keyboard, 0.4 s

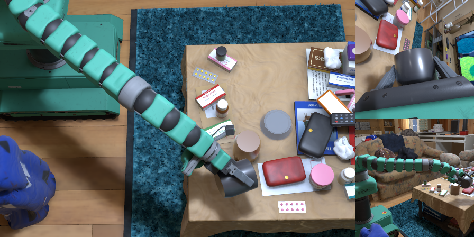R 142 1463 428, 72 58 -38, 29 -75 -59, 91. Camera 1633, -3 92 38, 100 3 0

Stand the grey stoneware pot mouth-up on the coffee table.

> a1 r1 s2 i21 e17 l12 x10
